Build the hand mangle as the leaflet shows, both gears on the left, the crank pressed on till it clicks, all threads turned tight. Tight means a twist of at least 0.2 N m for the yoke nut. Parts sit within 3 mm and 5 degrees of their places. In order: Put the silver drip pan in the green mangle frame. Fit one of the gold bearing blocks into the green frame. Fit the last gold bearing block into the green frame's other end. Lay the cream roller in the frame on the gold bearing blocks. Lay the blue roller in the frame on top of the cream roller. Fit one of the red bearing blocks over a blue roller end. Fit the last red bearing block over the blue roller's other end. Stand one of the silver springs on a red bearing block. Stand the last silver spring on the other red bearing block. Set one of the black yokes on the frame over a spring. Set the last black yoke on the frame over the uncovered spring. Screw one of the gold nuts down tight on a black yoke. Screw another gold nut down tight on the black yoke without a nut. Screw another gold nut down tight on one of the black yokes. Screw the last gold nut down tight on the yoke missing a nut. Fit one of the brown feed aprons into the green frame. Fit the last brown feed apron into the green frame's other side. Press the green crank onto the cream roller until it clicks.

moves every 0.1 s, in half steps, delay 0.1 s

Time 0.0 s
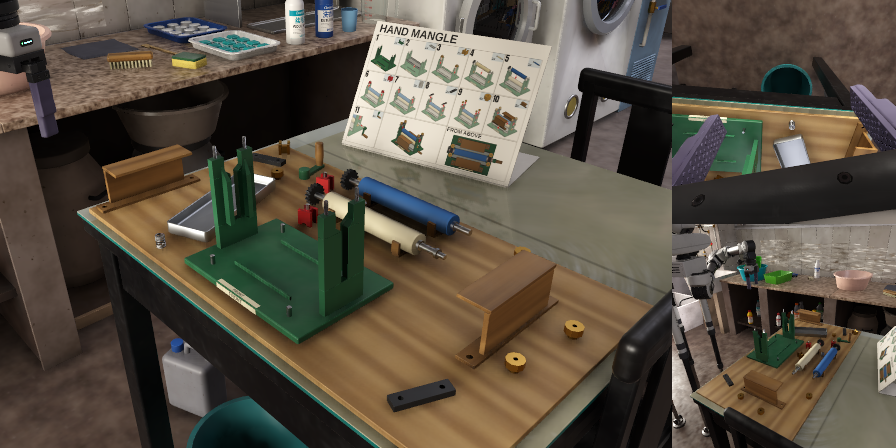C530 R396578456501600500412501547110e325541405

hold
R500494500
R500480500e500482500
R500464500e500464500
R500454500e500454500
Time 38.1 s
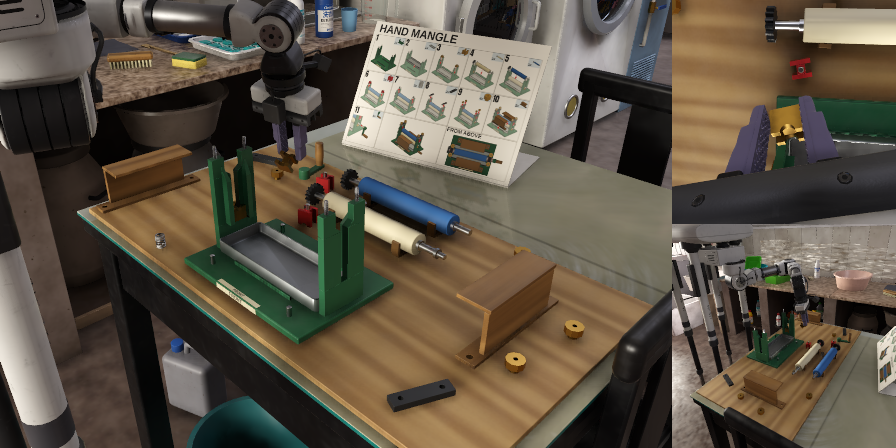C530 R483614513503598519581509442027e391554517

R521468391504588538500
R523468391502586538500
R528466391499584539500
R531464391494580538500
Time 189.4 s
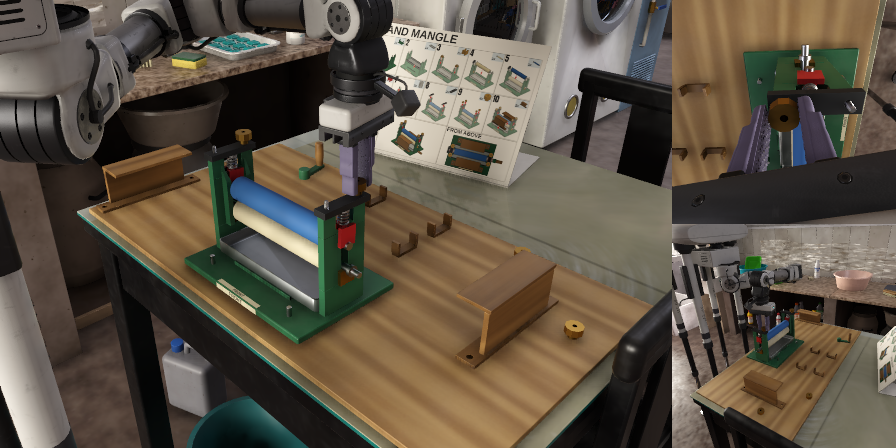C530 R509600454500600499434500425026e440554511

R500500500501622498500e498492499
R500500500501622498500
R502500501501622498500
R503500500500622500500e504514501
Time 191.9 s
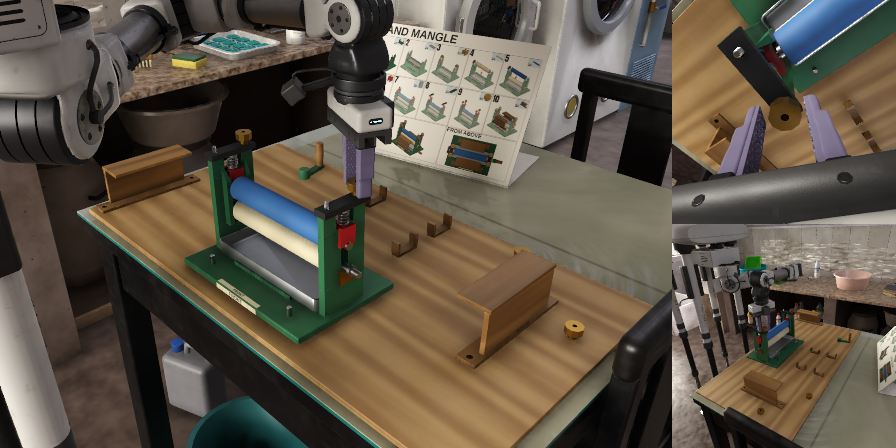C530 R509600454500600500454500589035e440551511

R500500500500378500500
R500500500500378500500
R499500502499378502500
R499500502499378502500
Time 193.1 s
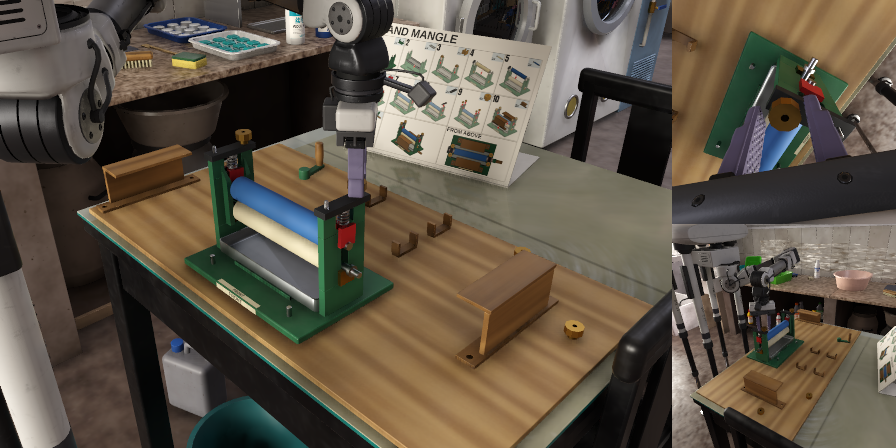C530 R509600454500600499502499400035e437533507

R500500500500378500500e502506501
R500500500499378502500
R500500500499378502500e500506503
R500500500500378500500e499504502
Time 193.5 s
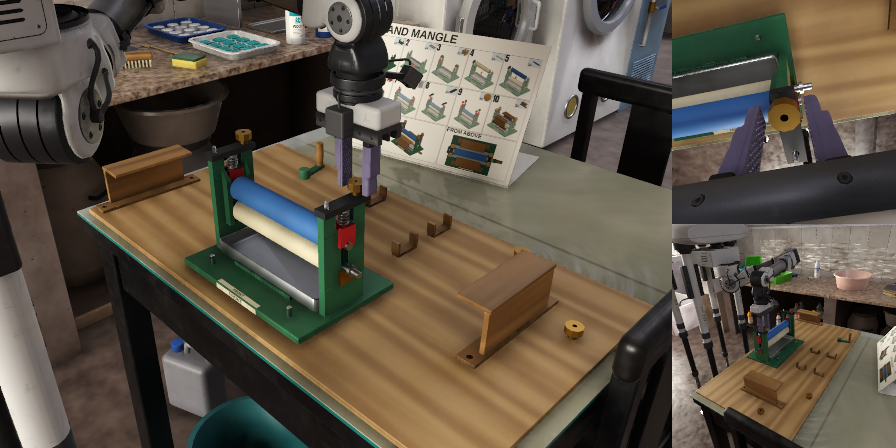C530 R509600454500600499579499438035e437533507

R500502500500378500500
R500500500500382500500e498488496
R500500500500396500500e499502502
R500500500499418502500
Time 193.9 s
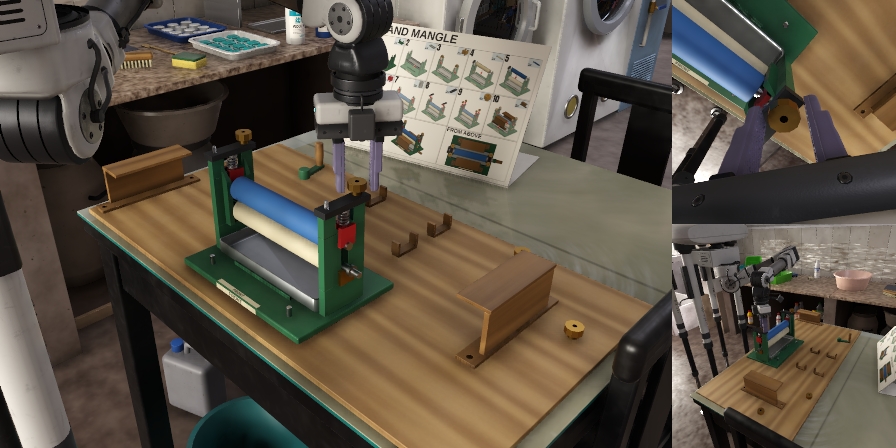C530 R509600454500600499598500522035e436532507

R499500502499454502500
R500500500500484500465
hold
hold
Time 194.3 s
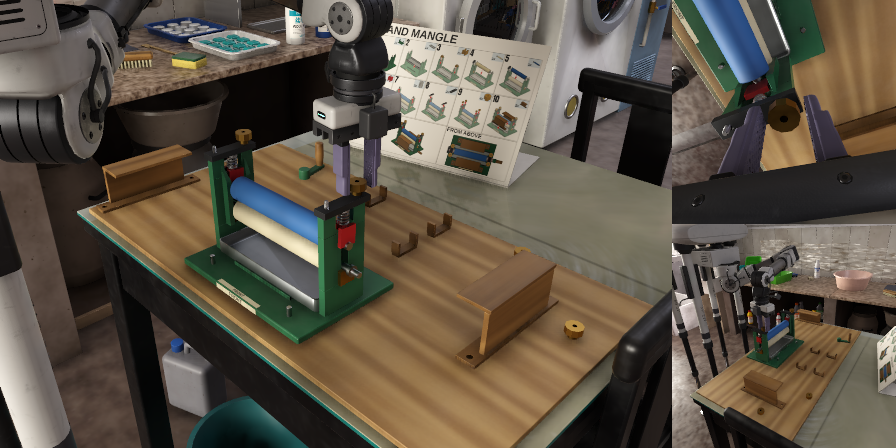C530 R509600454500600499582500557035e436531506

hold
R500500500500508500500
R500500500500536500500
R500500500500568500500e507528508
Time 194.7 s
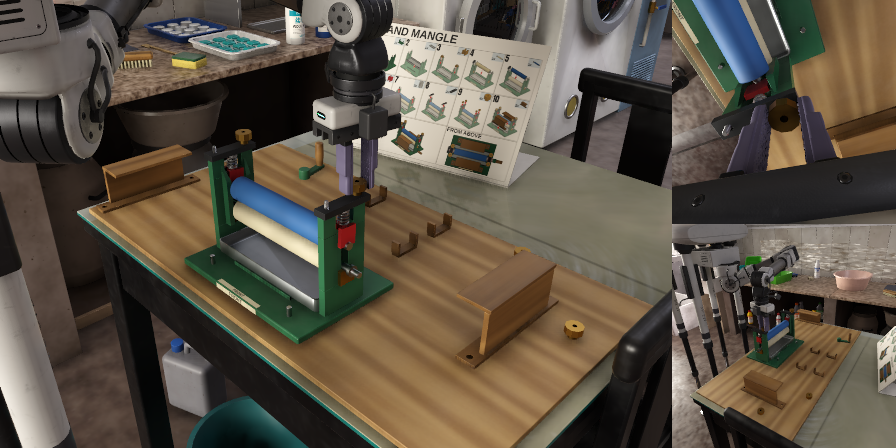C530 R509600454500600499583500555025e436531507

R500500500500596500500
R500500500501614498500
R500500500501622498500
R501500498501622498500e508542509
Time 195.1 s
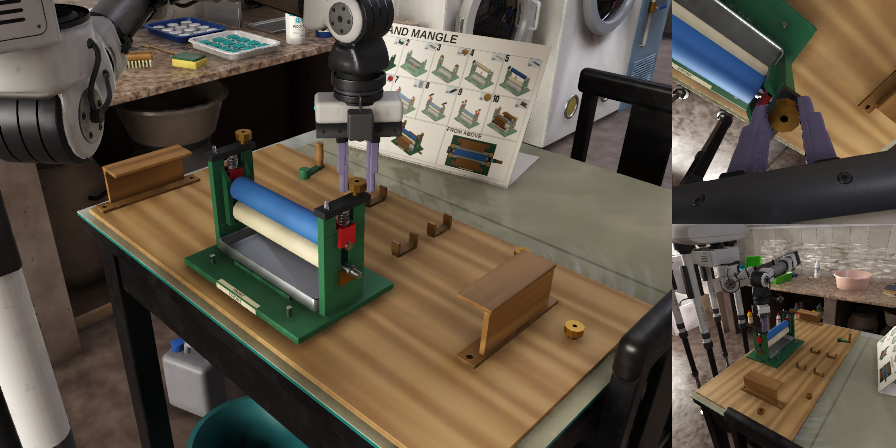C530 R509600454500600499600500494025e437538508

R501500498500622500500
R500498500500622500500
R500498500500622500500
R500498500500622500500
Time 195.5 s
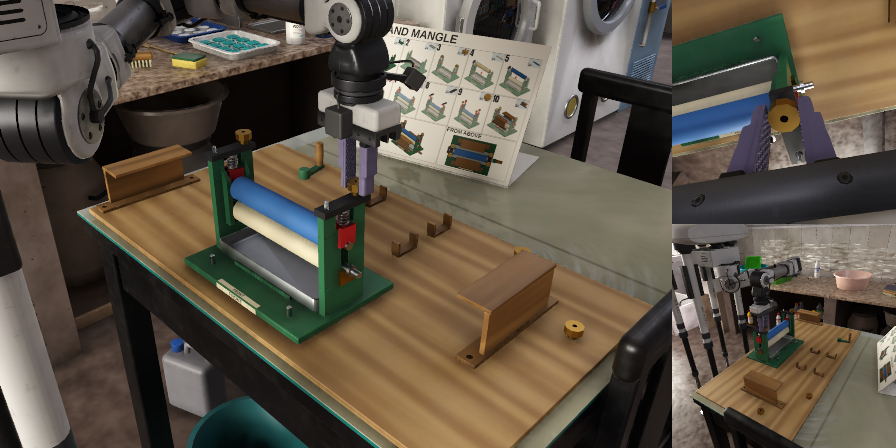C530 R509600454500600500558500419025e439545510

R500498500500622500500
R500498500500622497500e506536502
R500498500500622497500
R500498500500622500500
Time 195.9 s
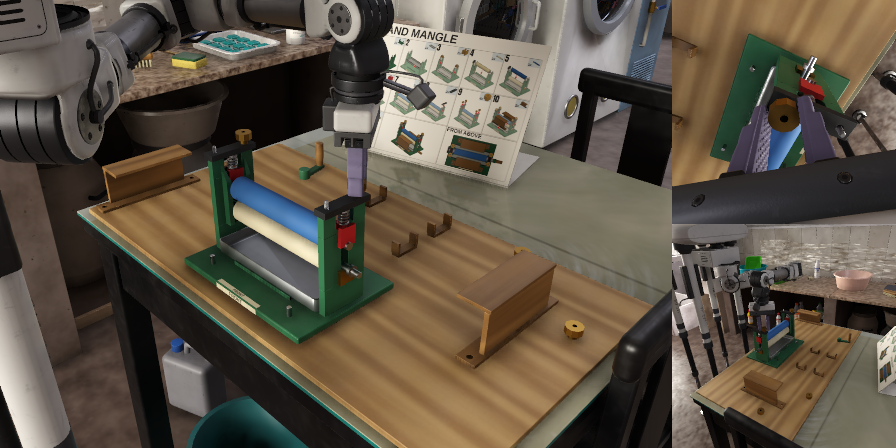C530 R509600454500600500473500404025e440552511

R500498500502624501500
R500498500501624498500e501498498
R500498500501622498500e498490499
R500498500501622498500
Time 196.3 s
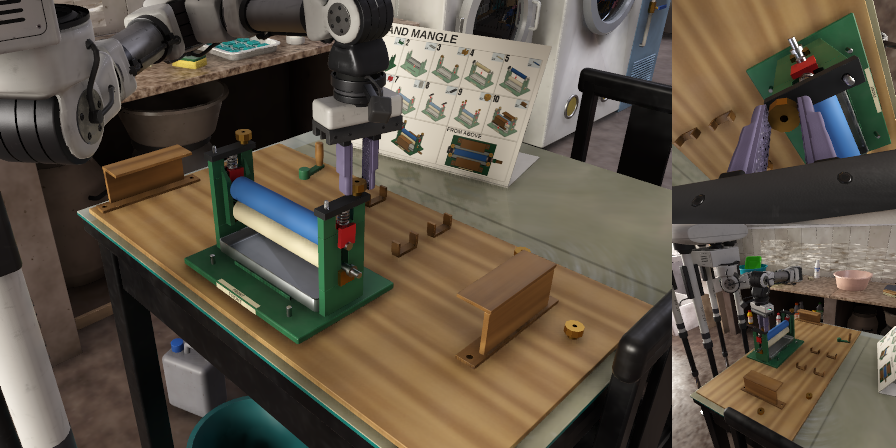C530 R509601454500600499408500461025e440556511

R501500498500622500500
R501500498500622500500e497488500
R501500498500622500500
R501500498500622500500
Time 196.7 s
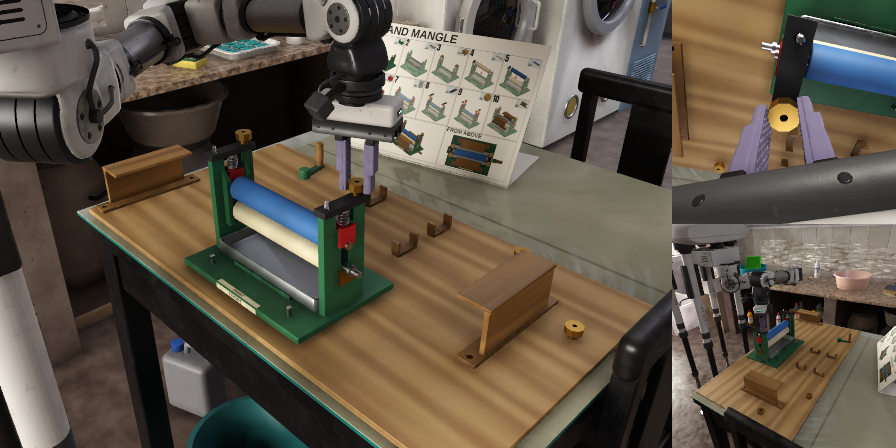C530 R509601454500600499412501547024e440556511

R501500498501622498500
R501500498501618498500e498484499
R501500498501604498500
R501500498501582498500
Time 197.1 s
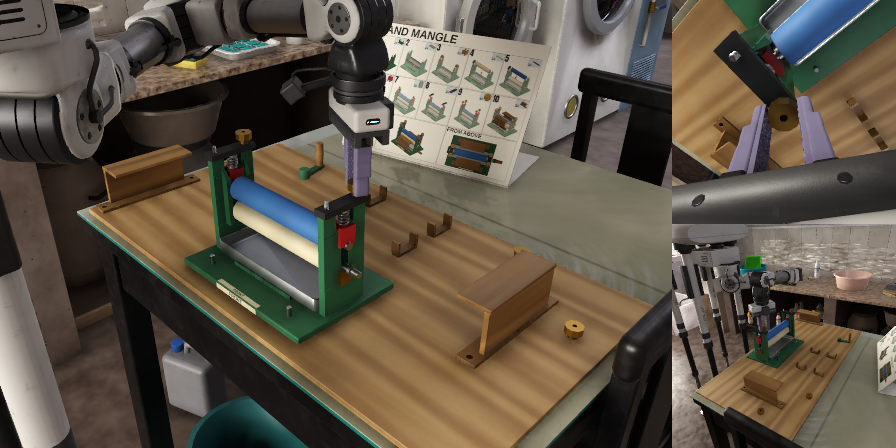C530 R509601454500600499480501598024e440556511

R501500498500548500500
hold
hold
R501500498500500500511
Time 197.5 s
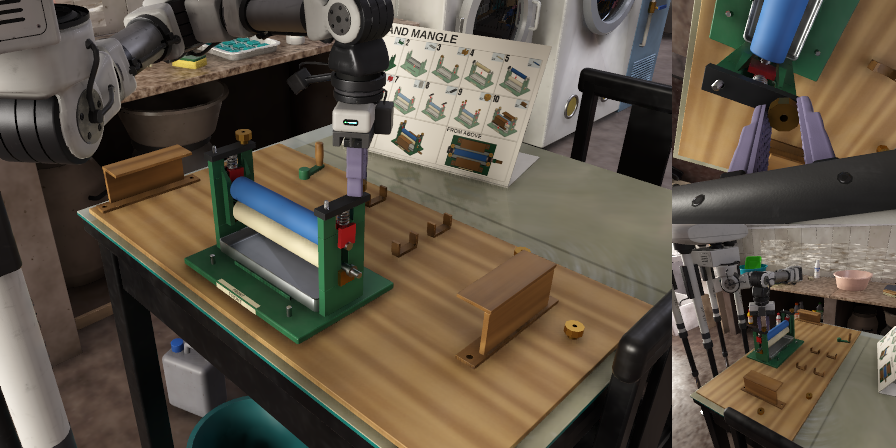C530 R509601454500600499518501598024e441556511

hold
hold
R500500500500498500500
hold
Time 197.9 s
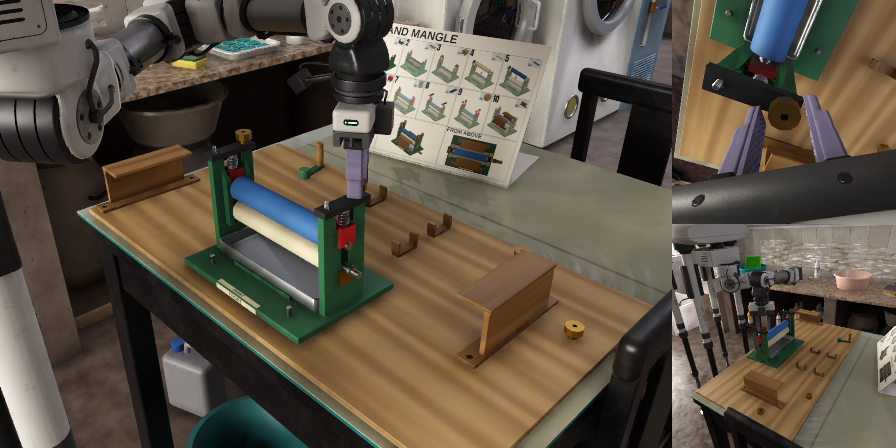C530 R509601453500600499519501598035e441556511

R499500502500480500500
R500500500500450500500
R500500500500422500500
R500500500500402500500
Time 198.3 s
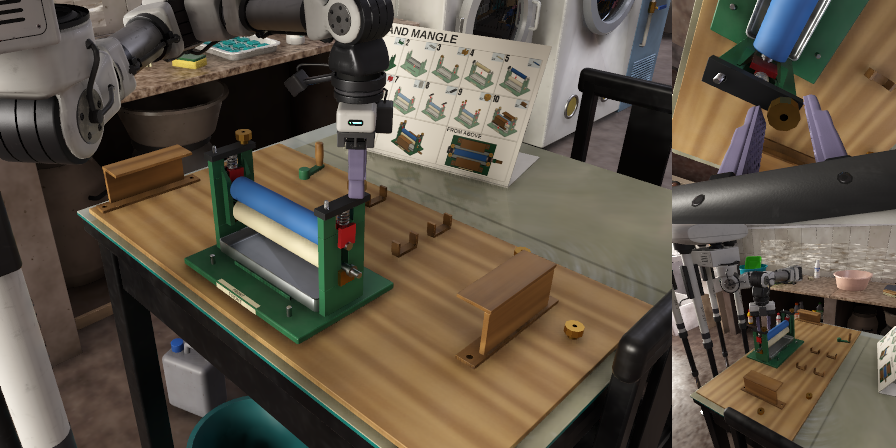C530 R509601454500600499502501600035e440555511

R500500500500390500500
R500500500500386500500
R500500500499386502500
R499500502497386500500
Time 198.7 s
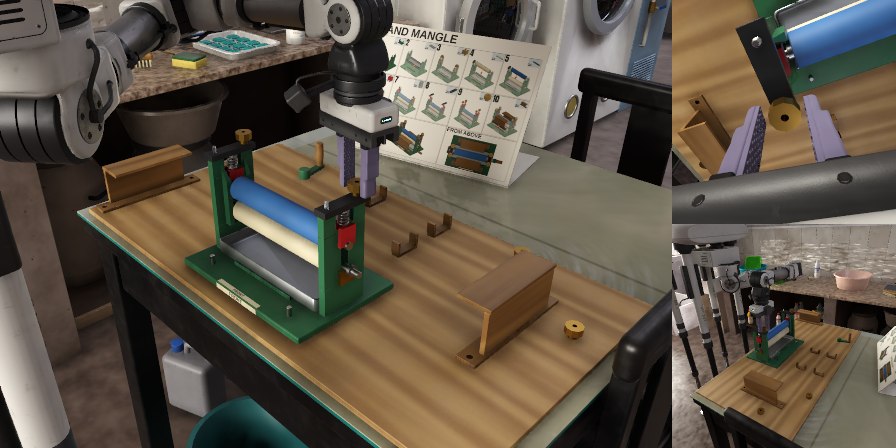C530 R509601454501600500432501573035e439550511

R499498502498386499500
R500500500500386500500
R500500500499386502500
R500500500499386502500
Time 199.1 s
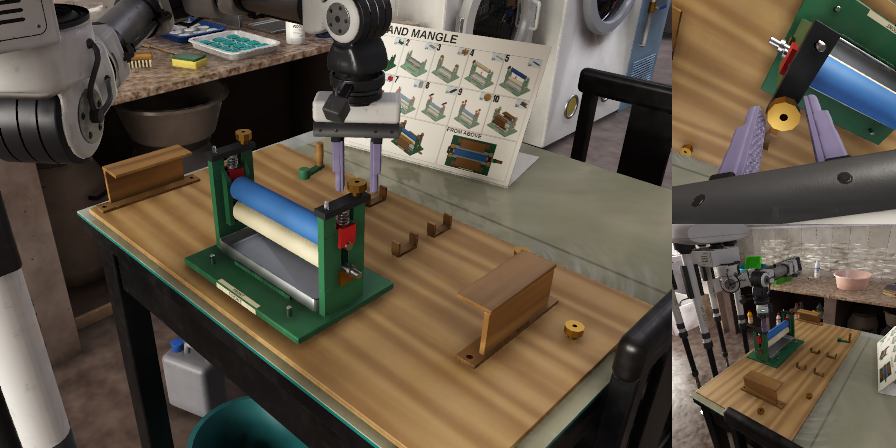C530 R509600454501600499400501499035e438543510

R500500500500386500500
R500500500500386500500
R500500500500386500500
R500500500500386500500e498494499
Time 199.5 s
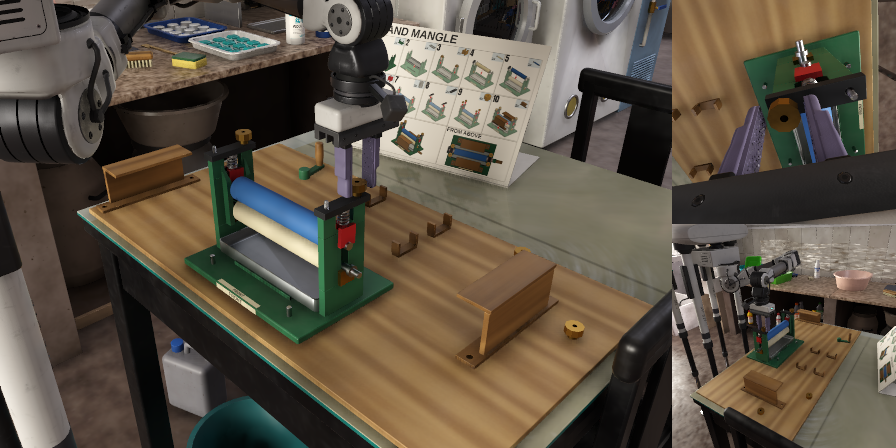C530 R509601454500600500434500425035e437536508

R500500500500386500500
R500500500499386502500e500498500
R499498502500386500500e499502502
R500500500500388500500e496500502
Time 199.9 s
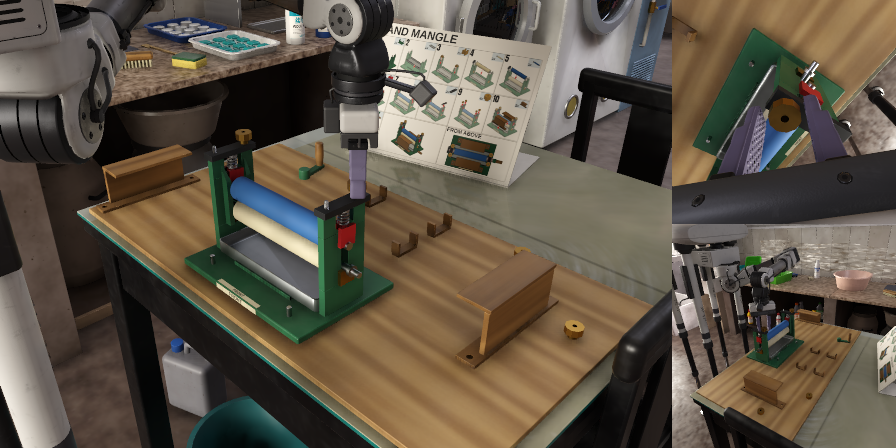C530 R509601454500600500511500401035e437533507

R500500500500388500500e500508503
R500500500500386500500
R500500500500396500500e500492497
R500500500500412500500e500510503
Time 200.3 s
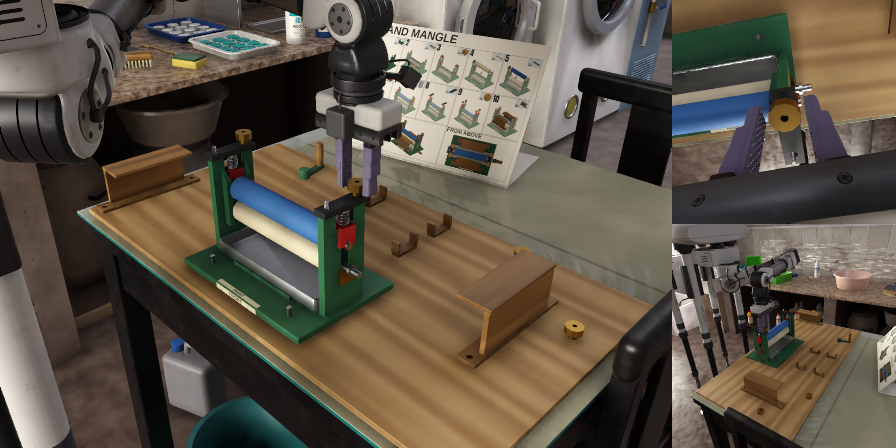C530 R509600454500600500581499441035e437534507

R500500500500440500500
R500500500500472500465
hold
hold
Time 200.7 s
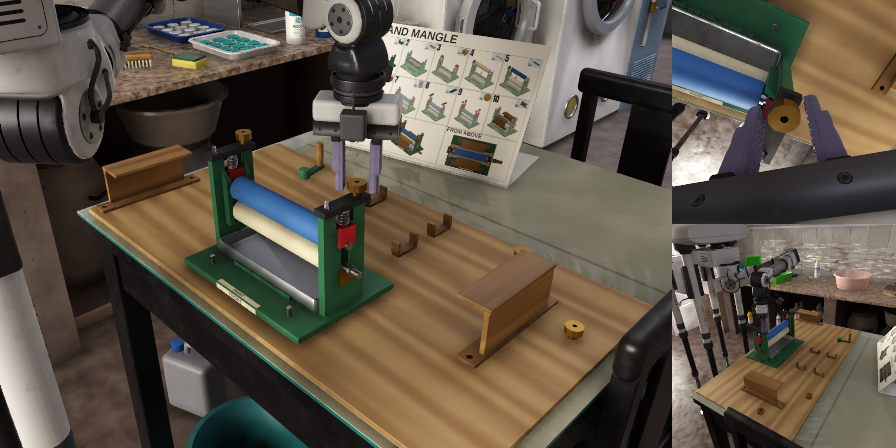C530 R509600454500600500598500482035e437534507

hold
hold
hold
hold
R500502500500520500500e504518505
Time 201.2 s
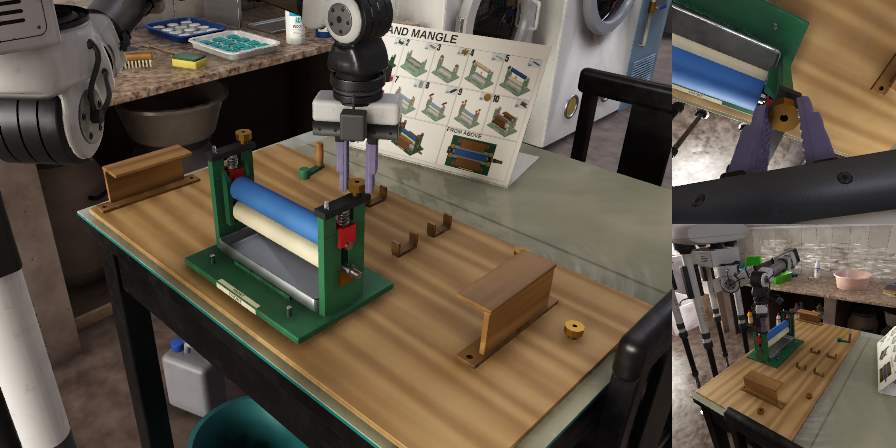C530 R509600454500600500598499482024e437534507

R500500500500548500500
R500500500500576500500
R500500500500598500500
R500500500500610500500
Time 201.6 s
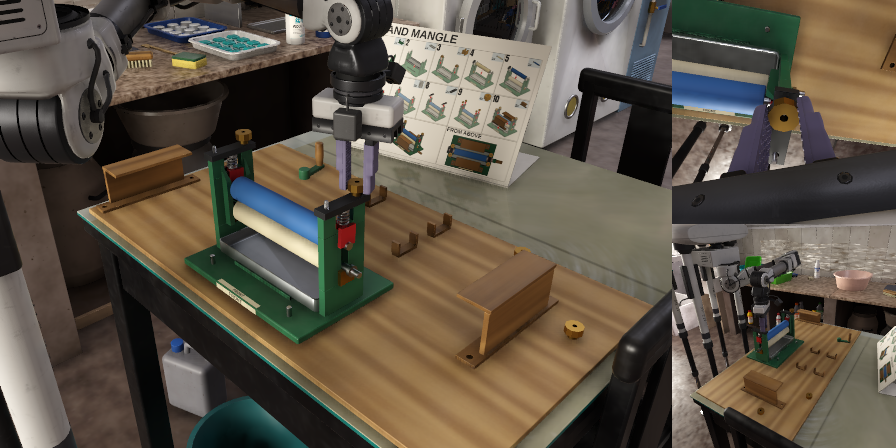C530 R509600454500600500588499453024e437538509

R500500500500612500500
R500500500500612500500
R500500500500612500500
R500500500501612498500
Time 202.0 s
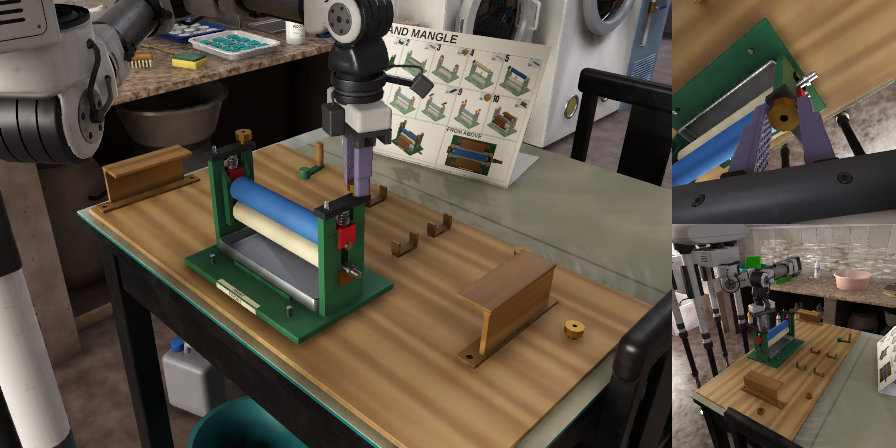C530 R509600454500600499527499404024e438544510

R500500500501612498500e508534503
R500500500501612498500
R500500500501612498500
R500500500501612498500
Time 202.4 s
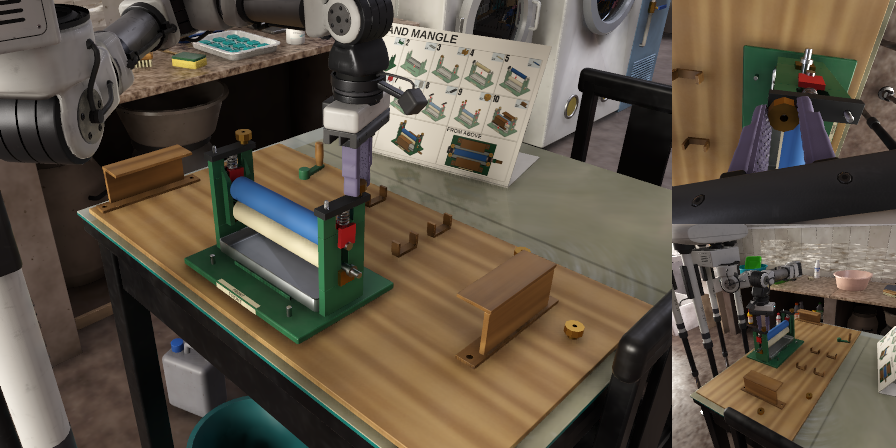C530 R509601454500600499448499415024e440551511

R501500498501612498500
R501500498501600498500
R503500500501582498500
R502500501501564498500
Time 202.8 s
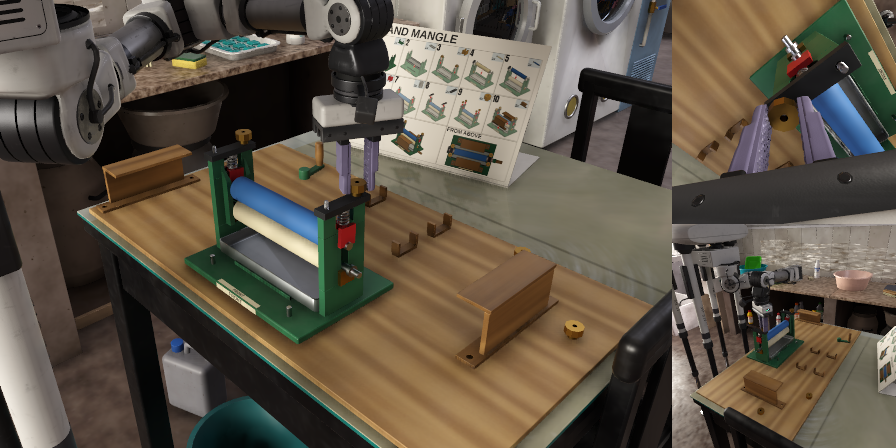C530 R509601454500600499403500477024e441555511

R502500501501548498500
R500500500500540500500e494484501
R501500498498540499500e493476500
R501500498500534500500
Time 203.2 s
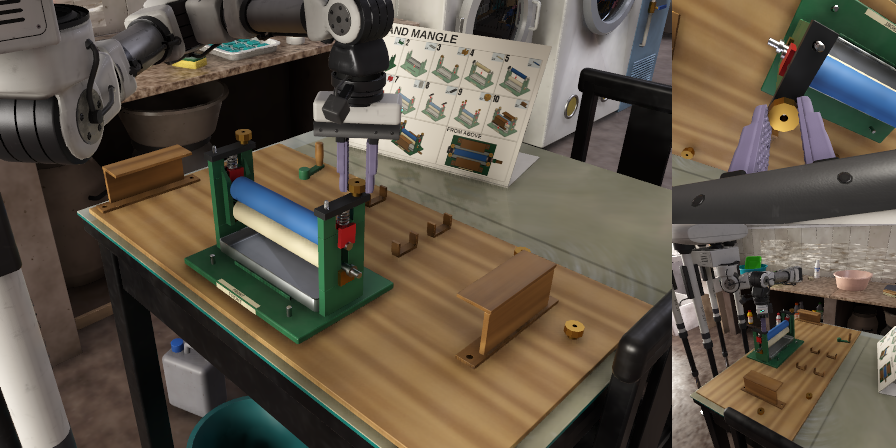C530 R509601454500600499401500515024e441556511

R502500501500522500500
R502500501500516500500
R502500501501514498500
R500500500500498500500
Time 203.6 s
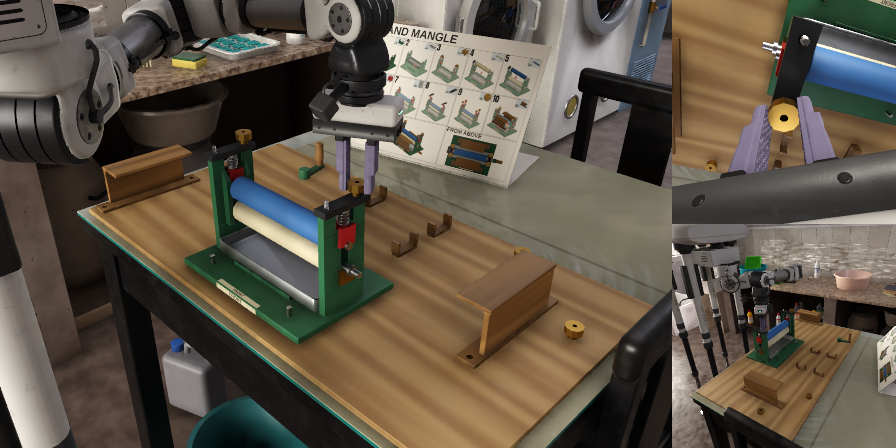C530 R509601454499600499405500532024e440554511

hold
hold
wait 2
R500500500500498500512
hold
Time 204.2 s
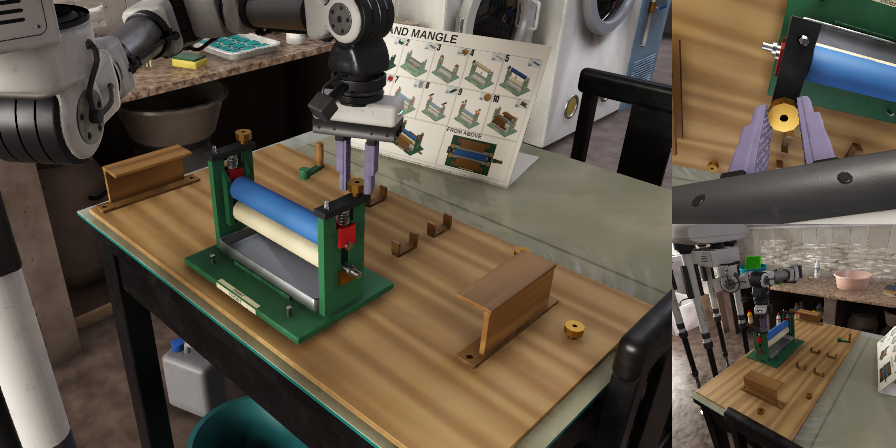C530 R509601454499600499405500532024e440554511

hold
hold
hold
hold
R500484500
